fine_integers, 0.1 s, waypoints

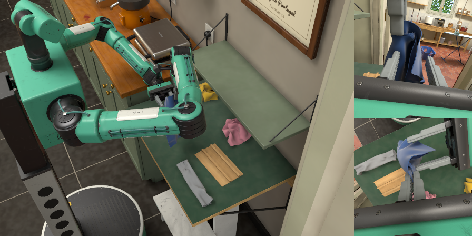R 523 -116 339, -14 3 -99, 21 98 0, 3. L 491 -95 290, -8 -100 4, -100 8 1, 49. Base. Camera 25 -1251 1504, 28 63 -72, 89 -45 -5
52325,-11621,33948,-3142,-29829,-161,317,49076,-9496,28954,11270,-12077,11565,4908,0,0,0

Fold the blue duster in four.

52299,-11616,33939,-3208,-29815,-105,345,49068,-9416,28936,11286,-12077,11583,4258,2,9,-1
